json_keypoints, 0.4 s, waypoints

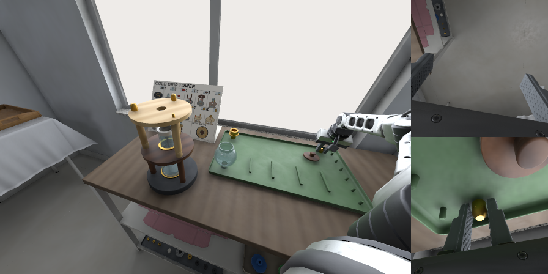R 285 -803 22, 20 -31 -93, 83 56 -1, 20. L 308 274 470, 0 -1 -100, -34 94 -1, 110. Base. Head -31 35. Camera 116 -45 463, 71 -42 -57, -51 -86 0
{"right": {"points": [260.7, -766.4, 133.4, 268.3, -814.5, 21.9, 301.6, -792.0, 21.6]}, "left": {"points": [307.3, 274.7, 590.3, 285.5, 335.1, 469.8, 329.6, 212.8, 470.8]}, "base": [0.0, 0.0, 0.000], "head": [-0.536, 0.603]}

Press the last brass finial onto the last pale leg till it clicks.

{"right": {"points": [260.6, -767.2, 141.6, 273.5, -811.3, 29.8, 296.4, -795.2, 29.7]}, "left": {"points": [306.9, 274.8, 590.7, 285.4, 335.4, 470.3, 328.6, 212.8, 471.0]}, "head": [-0.528, 0.597]}
